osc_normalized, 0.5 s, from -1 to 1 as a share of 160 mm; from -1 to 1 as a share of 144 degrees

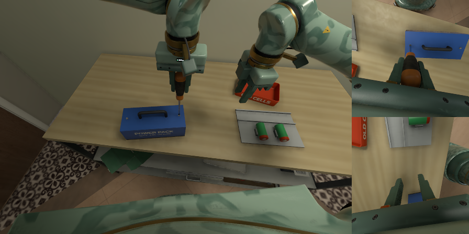R 421 -244 190, 0 0 -100, -100 1 0, 34. L 428 -44 233, 1 0 -100, 19 98 0, 28. Base. Camera 142 -6 521, 54 -5 -84, -9 -100 0

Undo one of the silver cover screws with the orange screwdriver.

[0.000, 0.000, 0.000, 0.000, 0.000, 0.000, 0.38, -0.006, 0.010, -0.018, -0.001, -0.002, 0.427, 1.00, 0.000, 0.000, 0.000]
